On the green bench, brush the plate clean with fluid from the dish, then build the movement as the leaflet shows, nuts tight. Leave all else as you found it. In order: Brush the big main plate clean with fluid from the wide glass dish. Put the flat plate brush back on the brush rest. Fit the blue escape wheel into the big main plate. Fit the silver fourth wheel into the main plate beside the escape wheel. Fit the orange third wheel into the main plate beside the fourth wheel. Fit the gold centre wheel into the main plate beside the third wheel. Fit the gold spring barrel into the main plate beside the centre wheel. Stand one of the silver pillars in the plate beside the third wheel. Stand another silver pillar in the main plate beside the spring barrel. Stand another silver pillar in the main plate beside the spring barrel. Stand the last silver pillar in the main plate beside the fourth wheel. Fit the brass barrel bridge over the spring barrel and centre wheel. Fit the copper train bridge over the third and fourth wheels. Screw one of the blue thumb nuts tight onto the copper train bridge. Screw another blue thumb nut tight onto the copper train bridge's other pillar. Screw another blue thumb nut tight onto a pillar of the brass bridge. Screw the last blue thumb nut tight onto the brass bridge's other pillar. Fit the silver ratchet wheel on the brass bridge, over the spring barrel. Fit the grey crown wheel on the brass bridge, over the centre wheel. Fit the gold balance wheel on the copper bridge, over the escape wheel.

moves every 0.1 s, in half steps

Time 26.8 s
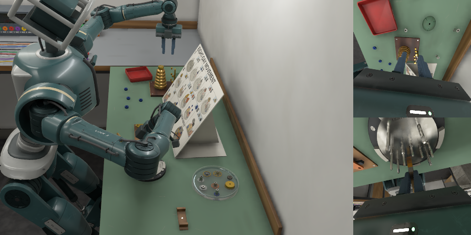C533 R475723525444583494510499400010e489667455 L503693678500600500600500494030e430657681

hold
hold
hold
R499488501
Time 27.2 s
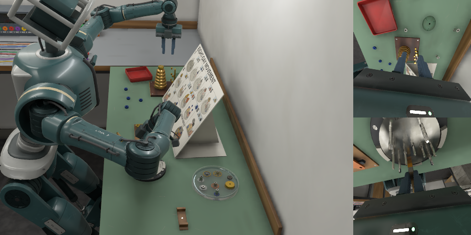C533 R475723525444583494510500400010e489667456 L503693678500600500600500494030e430657681

R499474501
R500462500
R501458499
R506456495502496496500
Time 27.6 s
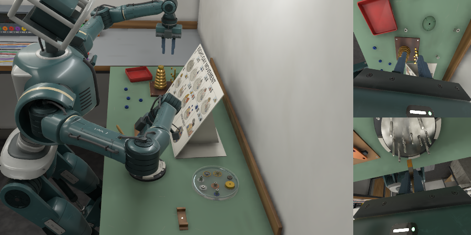C533 R475715525444583495510500400010e489664455 L503693678500600500600500494030e430657681

R510458488502490490500
R519464477502480485500
R528472469504474480500
R533482464505470476500
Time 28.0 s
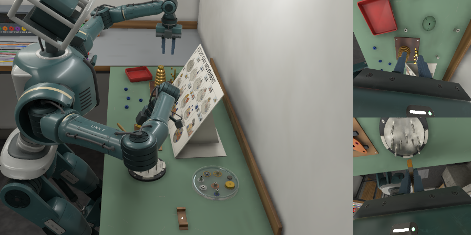C533 R480707520457590489526501403010e488658453 L503693678500600500600500494030e430657681

R535492462507468475500
R538498459511466474500e476484465
R544502456514460471500
R549508452518454467500
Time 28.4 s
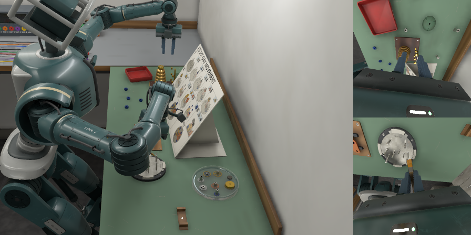C533 R489707510481598489553501415010e483655445 L503693678500600500600500494030e430657681

R553512448525450466500
R554516447530448467500
R553520448532446470500
R551522450536446475500
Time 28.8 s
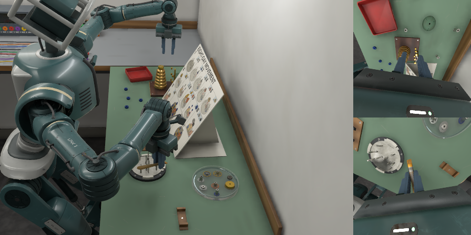C533 R501711499505599510582502443010e466660429 L503693678500600500600500494030e430657681

R550524451538446476500
R546524455536450480500
R540526458536452486500
R535528462537454490500
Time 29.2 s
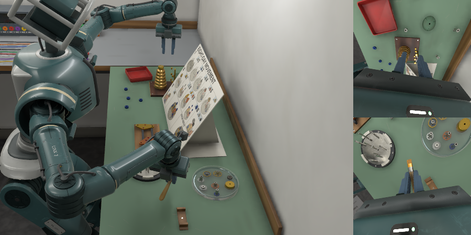C533 R510717489508591541597501478010e449665419 L503693678500600500600500494030e430657681

R533530462534456493500
R530534464534458496500
R527540467531462498500
R516540479520474498500
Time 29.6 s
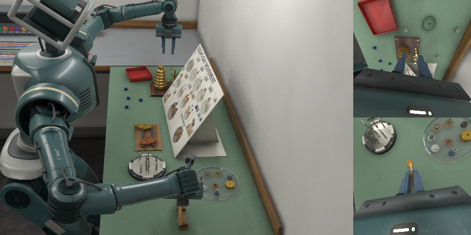C533 R517725481495578562600501506010e450669419 L503693678500600500600500494030e430657681

R507538490509488498500e515510508
R502532496501496499500e510504505
R500526497e506506503
R500518500e504502502
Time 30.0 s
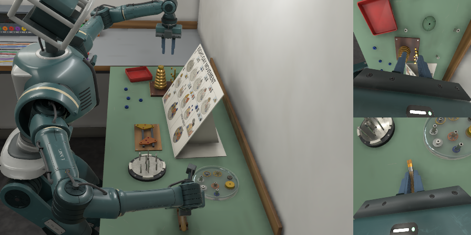C533 R517731480494577563600500510010e452671421 L503693678500600500600500494030e430657681

Re500500500
hold
hold
hold
